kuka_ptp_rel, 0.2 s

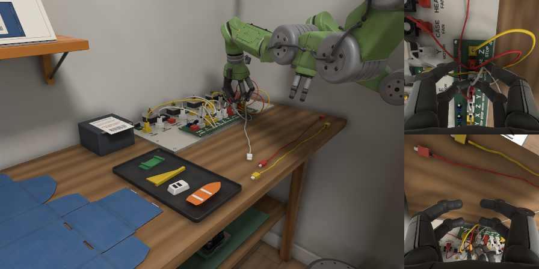R joints 3 -34 64 96 83 -165 -33, 403 -184 89, 12 12 -99, -34 94 7, 27, tips 19 -21 130, 18 22 131, -18 21 131, -18 -21 130. L joints -25 29 50 18 46 -108 60, 599 -99 70, 4 -23 -97, -100 -1 -3, 48, tips 19 32 147, 18 -33 146, -18 -9 143, -18 7 143. Torso joints 652. Base. Camera -28 831 416, 60 -69 -41, -75 -66 1

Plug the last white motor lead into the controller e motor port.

R: GRIP(27.1)
L: PTP_REL {A1 0.11, A2 -0.29, A3 0.26, A4 0.09, A5 0.06, A6 -0.09, A7 -0.05}
L: GRIP(47.9)
